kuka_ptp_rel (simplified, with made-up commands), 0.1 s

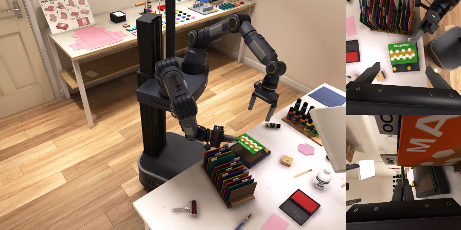R joints 49 71 4 117 117 77 55, 465 -240 842, 93 36 -12, -7 -15 -99, 3. L joints -35 67 -7 54 9 64 81, 536 -174 997, -7 -33 -94, -80 59 -14, 110. Torso joints 573. Base. Camera 623 -1262 1826, -35 69 -64, 89 45 0

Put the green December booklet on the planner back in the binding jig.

R: PTP_REL {A1 0.05, A2 1.02, A3 -0.05, A4 -0.91, A5 -0.11, A6 0.05, A7 -0.08}
R: GRIP(0.4)
